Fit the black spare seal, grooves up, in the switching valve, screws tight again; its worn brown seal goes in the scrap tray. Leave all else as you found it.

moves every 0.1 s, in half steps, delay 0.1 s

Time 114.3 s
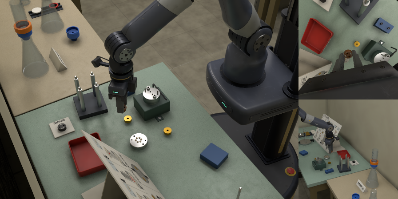C546 R472727457489599494510507599027e540622494

R422504420491436540500
R422506420497436542500
R425510426499440543500
R435516434500448539500
R460522461502470525500
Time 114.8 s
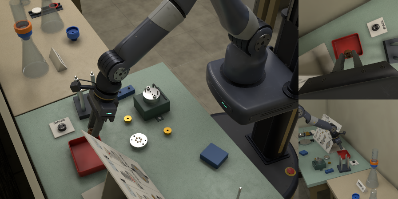C546 R453729438464591479457504590027e534628487

R488524488500490509500
R499514502
R500506504
hold
hold
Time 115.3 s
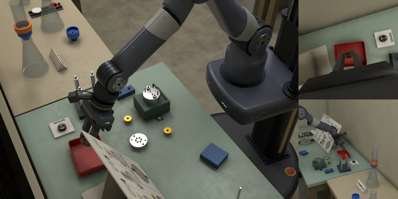C546 R450734435460588476449500586027e531632484

hold
R502528501
R504558502
R501566503
R501552503
R501536503
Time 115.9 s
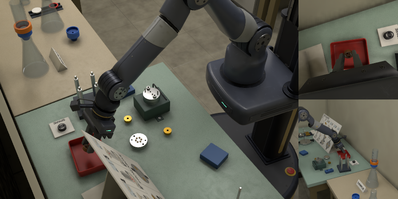C546 R450743435460588476449500586027e527636482

R501520503
R501508503
hold
R504502502
hold
R504502502500500500515
